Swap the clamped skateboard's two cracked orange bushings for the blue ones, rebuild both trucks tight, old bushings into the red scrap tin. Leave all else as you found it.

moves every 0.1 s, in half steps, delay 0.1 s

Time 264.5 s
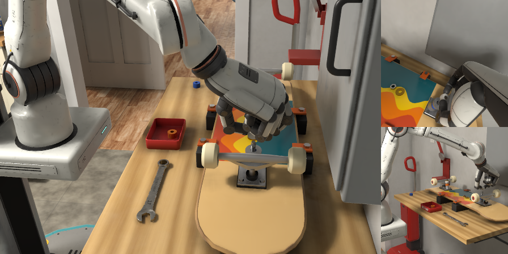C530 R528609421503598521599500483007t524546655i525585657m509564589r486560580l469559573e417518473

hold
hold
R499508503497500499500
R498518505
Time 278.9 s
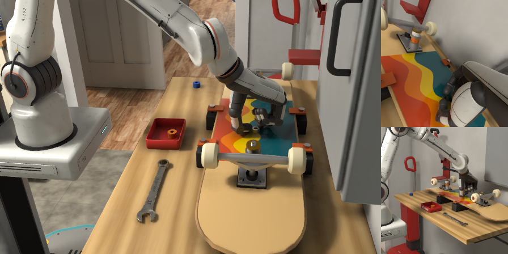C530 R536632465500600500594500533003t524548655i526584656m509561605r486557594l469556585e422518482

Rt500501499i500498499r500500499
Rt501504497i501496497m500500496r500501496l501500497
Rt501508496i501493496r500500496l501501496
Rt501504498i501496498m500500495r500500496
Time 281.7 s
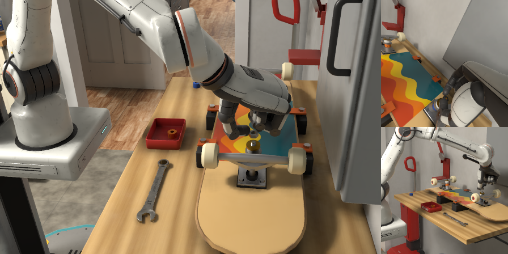C530 R528610422504598521596491525002t524549655i526581657m509564589r486561579l468559572e424523464

R497498503
hold
hold
hold
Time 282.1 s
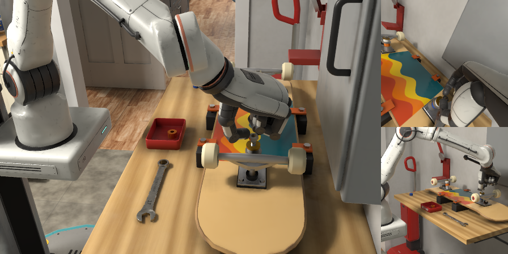C530 R528610422503598521596491525002t524549655i526581657m509564589r486561579l468559572e423523464

R499498503
hold
R499498503
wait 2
R499506503507498506500
R500512504514498512500
R501516502510498509500
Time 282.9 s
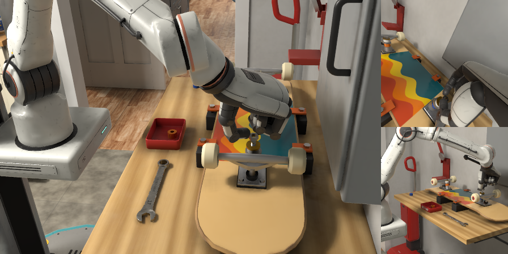C530 R528611422500597524596493525002t524549655i526581657m509564589r486561579l468559572e426525462

R499512503
hold
hold
R499500503
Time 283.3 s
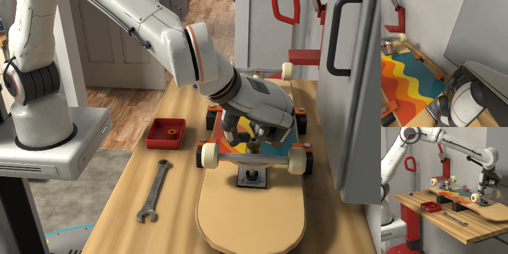C530 R528612423498596527596495526002t524549655i526581657m509564589r486561579l468559572e427526461

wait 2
R499500503501506502500
R498500501501512502500
R498500501500522504500
R498500501501532506500
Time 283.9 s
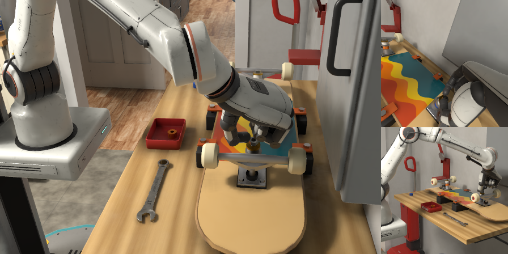C530 R528612423498596528598497517002t524550655i526581657m509564589r486561579l468559572e426524463

R498502501500548511500
R498502501502562514500
R498502501501564513500
R498502501499560513500
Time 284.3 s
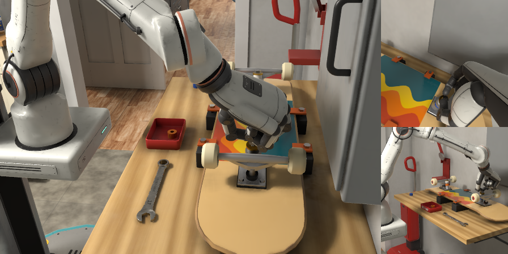C530 R529612423502595530597505476002t524549655i526581657m509564589r486561579l468559572e420519471

R498502501499556513500
R498502501498552512500
R498502501500550511500
R496502500500550511500t503509496i501490495
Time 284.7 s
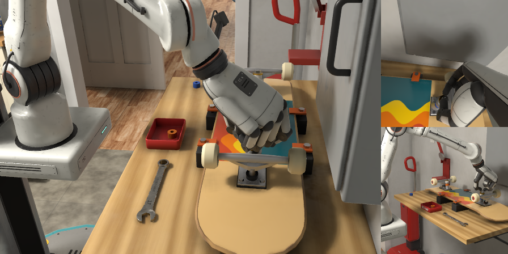C530 R529612422505595530582513444002t524550655i526582657m509564589r486561579l468559572e417517476

R496504500501550513500
R496504502501552513500
R496504502501550513500
R496502502498544512500
